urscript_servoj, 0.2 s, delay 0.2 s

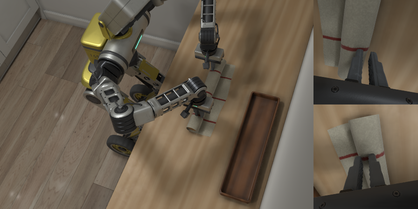R joints 126 40 -122 103 -66 78 -34, 436 -186 59, 1 0 -100, -100 4 -1, 12. L joints 116 21 -106 101 112 -80 -18, 410 42 58, 3 0 -100, -100 5 -3, 12. Torso joints 233. Base. Camera 740 -877 1551, -29 40 -87, 92 36 -14
servoj([2.1980, 0.7004, -2.1221, 1.8064, -1.1488, 1.3612, -0.5951]) # right
rq_move(226) # right
servoj([2.0265, 0.3702, -1.8491, 1.7541, 1.9485, -1.3923, -0.3223]) # left
rq_move(228) # left
set_torso([0.233])
set_base([0.000, 0.000, 0.0000])

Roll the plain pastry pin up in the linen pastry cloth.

servoj([2.1833, 0.6830, -2.1298, 1.7581, -1.1590, 1.3427, -0.6248]) # right
rq_move(227) # right
servoj([2.0163, 0.3508, -1.8573, 1.6892, 1.9527, -1.3994, -0.3678]) # left
set_torso([0.232])
set_base([0.000, 0.000, 0.0001])
